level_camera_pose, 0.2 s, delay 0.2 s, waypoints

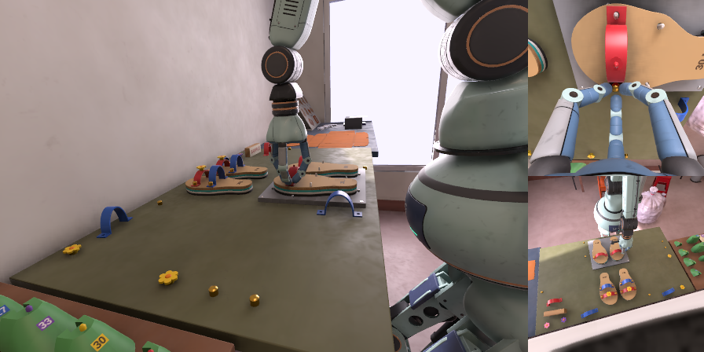R 44 198 613, 0 100 0, 64 0 -77, 11, tips 0 -15 146, 12 7 146, -9 6 145. Base. Camera 254, -2 29 96, 100 8 0
R511549403500600500564500423011t500500500i500500500m500500500 B500500500

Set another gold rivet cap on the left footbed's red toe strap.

R512547403500600500564500423020t500497500i503502500m495503501
